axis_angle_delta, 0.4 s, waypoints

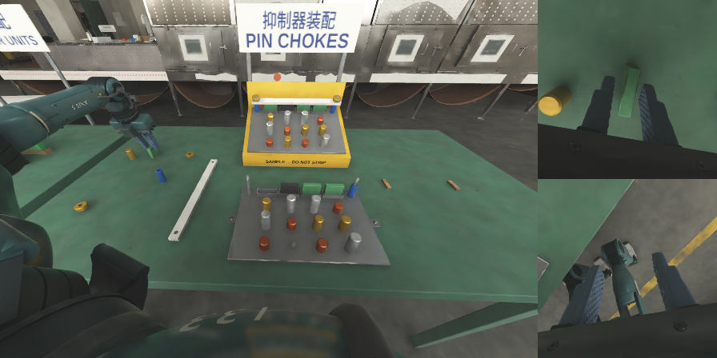R 341 -330 1053, 0 0 -100, -30 -96 0, 50. L 474 652 891, 25 7 -96, 32 -95 1, 26. Base. Head 23 40. Camera 108 33 1218, 71 30 -64, 39 -92 0

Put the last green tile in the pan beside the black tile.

right position: 0.0 0.0 0.0; rotation: -0.73 0.10 0.68 0.1
left position: 0.0 -0.1 -0.7; rotation: -0.16 -0.72 -0.67 0.1
base: 0.0 0.0 0.0
